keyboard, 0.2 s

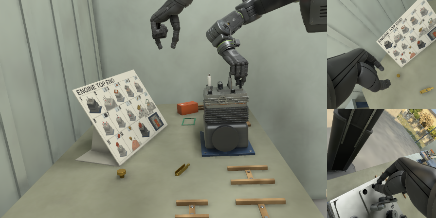R 255 208 1000, 3 100 -3, 42 -4 -91, 0, tips 11 31 105, 14 48 106, 6 37 55, -8 33 50, -17 32 45. L 5 48 805, 0 100 0, 90 0 -43, 14, tips 12 -21 104, 12 -59 106, 5 -37 62, -8 -33 56, -18 -33 50. Base. Camera 1184, -2 27 96, 100 8 0

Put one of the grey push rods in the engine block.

R> thumb 0 -1 0 index 0 3 0
